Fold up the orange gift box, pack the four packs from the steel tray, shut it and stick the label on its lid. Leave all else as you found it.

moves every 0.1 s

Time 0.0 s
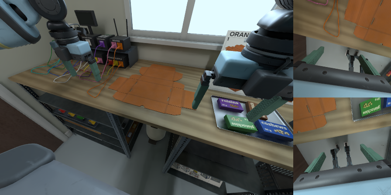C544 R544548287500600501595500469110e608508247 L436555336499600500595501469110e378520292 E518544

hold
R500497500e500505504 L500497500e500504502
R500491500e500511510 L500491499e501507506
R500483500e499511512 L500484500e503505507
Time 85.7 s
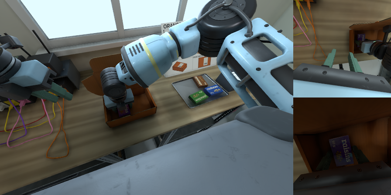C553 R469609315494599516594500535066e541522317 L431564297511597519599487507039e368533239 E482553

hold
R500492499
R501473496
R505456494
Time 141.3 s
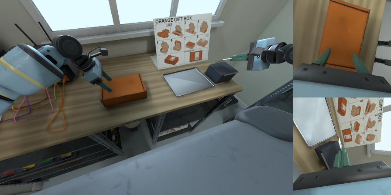C553 R602569362477559577483419557000e644551250 L452592338536593509525500403069e394552267 E482553

R434495482496501500500 L500511501
R434496483496500499500 L500511500
R435497486496500499500 L500511500
R435497489496501500500 L500512500
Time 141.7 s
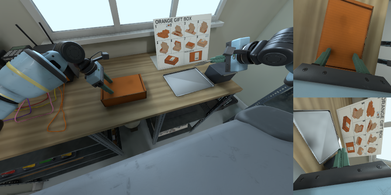C553 R574567356479563574482423561000e642544264 L452595338536593510525501403069e394554267 E482553

R432499494 L500512500
R431500498
R428502497500500500500e459471560
R427502495502501501500e449471559
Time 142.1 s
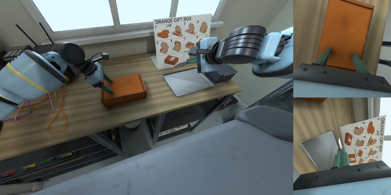C553 R544566353480565574483424562000e628532289 L452596339536593512525503403069e393554267 E482553

R426503492504501501500e442476556
R428506488505500502500e434484550
R431507485507500502500e431489543
R434508483508500502500 Le502502501
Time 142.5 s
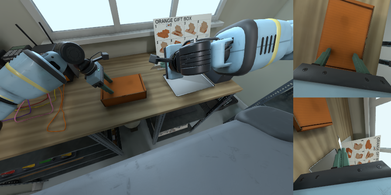C553 R514567348479558579485418556000e601524311 L452595338536593512525503403069e393554267 E482553

R437509485508500502500
R440507489508500503500
R448509491506499502500
R456508494504499502500
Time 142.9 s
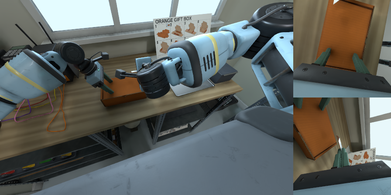C553 R488571342477548585488412546000e571526320 L452595339536593512525503403069e393554267 E482553

R465510495502500501500
R473511495501500500500
R480509496e478502500
R486507497
